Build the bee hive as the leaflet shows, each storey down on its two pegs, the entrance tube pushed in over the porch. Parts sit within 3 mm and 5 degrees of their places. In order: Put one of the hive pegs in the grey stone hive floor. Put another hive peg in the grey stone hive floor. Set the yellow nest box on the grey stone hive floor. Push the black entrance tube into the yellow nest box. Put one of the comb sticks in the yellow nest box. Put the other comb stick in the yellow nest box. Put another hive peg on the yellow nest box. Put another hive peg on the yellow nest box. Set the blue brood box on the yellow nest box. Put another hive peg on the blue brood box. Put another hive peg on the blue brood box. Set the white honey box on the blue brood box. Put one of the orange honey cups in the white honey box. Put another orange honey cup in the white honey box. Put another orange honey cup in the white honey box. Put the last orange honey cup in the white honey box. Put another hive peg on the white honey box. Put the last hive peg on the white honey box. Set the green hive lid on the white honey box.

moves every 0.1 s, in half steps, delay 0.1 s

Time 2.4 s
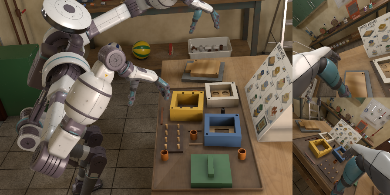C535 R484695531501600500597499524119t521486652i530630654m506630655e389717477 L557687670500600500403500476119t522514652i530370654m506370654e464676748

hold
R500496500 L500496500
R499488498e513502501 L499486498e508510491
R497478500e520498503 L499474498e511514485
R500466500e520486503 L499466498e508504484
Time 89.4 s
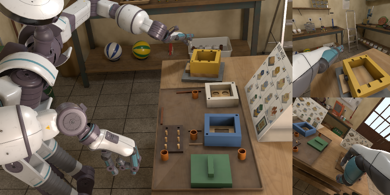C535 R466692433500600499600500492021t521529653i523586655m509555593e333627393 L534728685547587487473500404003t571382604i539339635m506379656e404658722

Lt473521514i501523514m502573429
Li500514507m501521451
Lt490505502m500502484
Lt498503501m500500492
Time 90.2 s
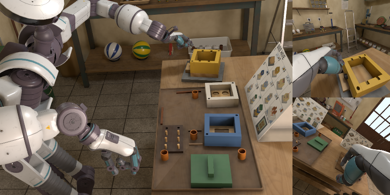C535 R466692433500600499600500492021t521529653i523586655m509555593e333627393 L532727681547587486469501405000t545404617i540364649m508450580e402658723

L458482436509526498500
L456486433510532497500
L461492437510534497500
L464500444509534498500
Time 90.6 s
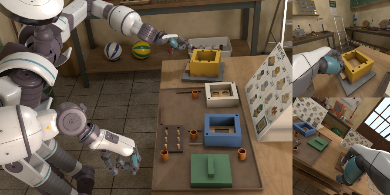C535 R466692433500600500600500492021t521529653i523586655m509555593e333627393 L523724667545588483449509415000t545404617i540364649m508450580e396658724

L469502448509536498500
L472504456509536498500
L475504459509536498500
L474506462509536498500
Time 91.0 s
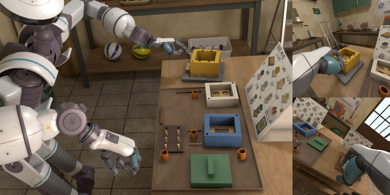C535 R466692433500600500600500492021t521529653i523586655m509555593e333627393 L517724656541589479428516432000t545404617i540364649m508450580e390658725

L476506463510534497500
L478506464510534497500
L481508467509534498500
L482508469509536498500
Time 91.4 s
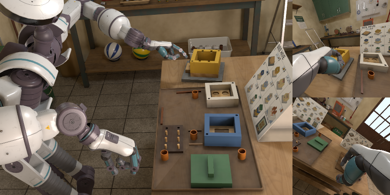C535 R466692433500600500600500492021t521529653i523586655m509555593e333627393 L512726648536590476414522454000t545404617i540364649m508450580e385658726

L482508469509536498500
L480508470509534498500
L482508469509534498500
L482508469509536498500
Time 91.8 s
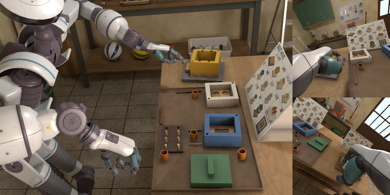C535 R466692433500600499600500492021t521529653i523586655m509555593e333627393 L507727641531592475406526480000t545404617i540364649m508450580e382658726

L482508469509536498500
L482510469509534498500
L482510466509534498500
L481510464509536498500
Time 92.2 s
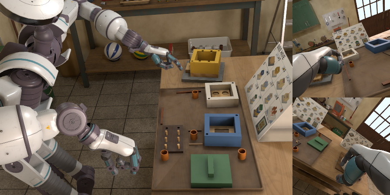C535 R466692433500600499600500492021t521529653i523586655m509555593e333627393 L503729634526593475404528508000t545404617i540364649m508450580e381658726

L481512464509536498500e510496500
L480512463509534498500e514494499
L479512461509534498500
L476516458510536500500
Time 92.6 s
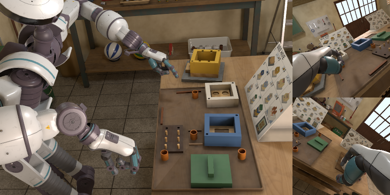C535 R466692433500600499600500492021t521529653i523586655m509555593e333627393 L498732626521595476411528535000t545404617i540364649m508450580e384658726

L475516456510536500500
L473518450509534498500
L470520445509534498500
L465526439510534500500
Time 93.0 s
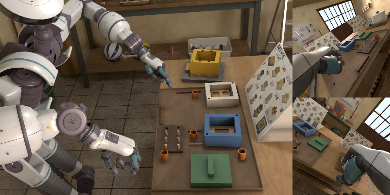C535 R466692433500600499600500492021t521529653i523586655m509555593e333627393 L492736615516596479423526559000t545404617i540364649m508450580e391658725

L463532433512534499500e559498489
L467542438509530498500
L475546452507524500500
L483544473503516500500
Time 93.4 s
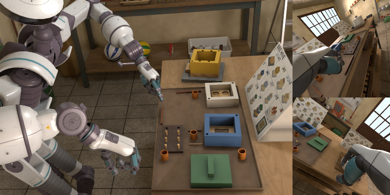C535 R466692433500600499600500492021t521529653i523586655m509555593e333627393 L485745602513598483439522576000t545404617i540364649m508450580e403659723

L494532492
L498518501500502500500
hold
L500500500
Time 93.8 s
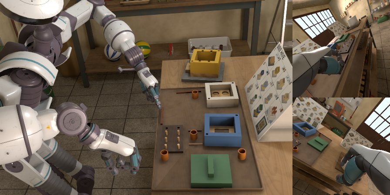C535 R466692433500600499600500492021t521529653i523586655m509555593e333627393 L484749601513598483442521578000t545404617i540364649m508450580e405660722

hold
hold
hold
L498516501501498502500
L498532501
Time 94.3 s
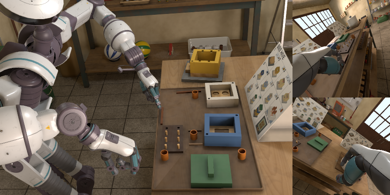C535 R466692433500600499600500492021t521529653i523586655m509555593e333627393 L484749601513598483441521578000t545404617i540364649m508450580e406661722

L498538501
L501534502
L500526500
L498518501
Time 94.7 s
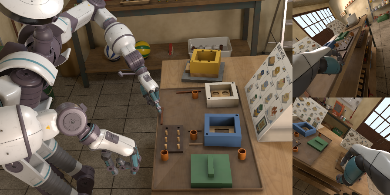C535 R466692433500600499600500492021t521529653i523586655m509555593e333627393 L484757602512598483441521578000t545404617i540364649m508450580e407664721

L498510501
hold
hold
hold
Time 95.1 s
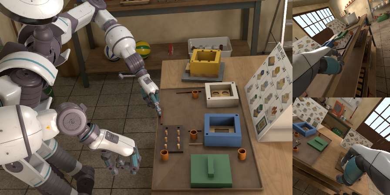C535 R466692433500600499600500492021t521529653i523586655m509555593e333627393 L483759602512598483441521578000t545404617i540364649m508450580e407665721

hold
L502502499
hold
L500502500
L502502499
L504502499
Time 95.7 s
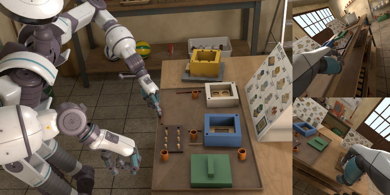C535 R466692433500600499600500492021t521529653i523586655m509555593e333627393 L484759602512598483441521578000t545404617i540364649m508450580e408665721

L507502500
L507502500
L507502500
L507502500
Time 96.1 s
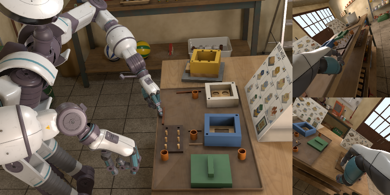C535 R466692433500600499600500492021t521529653i523586655m509555593e333627393 L485760601512598483441521578000t545404617i540363649m508450580e409665720

L512502499
L517502500
L522500499i500501501
L523500501
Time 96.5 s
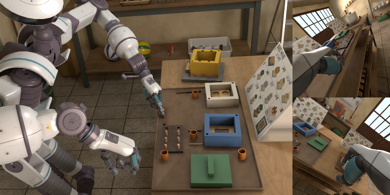C535 R466692433500600499600500492021t521529653i523586655m509555593e333627393 L488760601512598483441521578000t545404617i540363649m508450580e411665719

L523500501
L524500499i500501500
L524500499
L524498499
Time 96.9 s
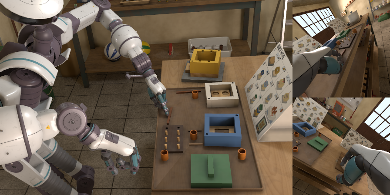C535 R466692433500600499600500492021t521529653i523586655m509555593e333627393 L494760601512598483441521578000t545404617i541364650m508450580e415664718

L523498501
L523500501
L516500498
L507500500
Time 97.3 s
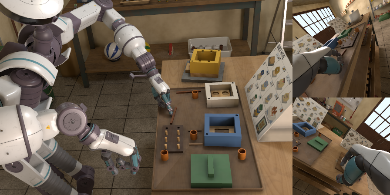C535 R466692433500600499600500492021t521529653i523586655m509555593e333627393 L498759601512598483441521578000t545404617i540364650m508450580e419664717

hold
hold
hold
L497484500
